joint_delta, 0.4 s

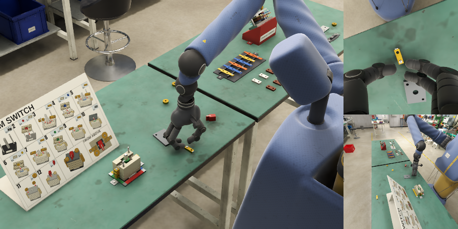R joints 119 24 -117 129 -63 12 120, 560 -47 18, -1 1 -100, 32 95 0, 17, tips 0 -20 159, 15 19 160, -15 19 160. Torso joints 559. Base. Camera -404 939 1236, 57 -54 -62, -69 -72 0

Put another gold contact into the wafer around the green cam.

R490498496499501488499499t500500500i500500499m500500500 B500500500
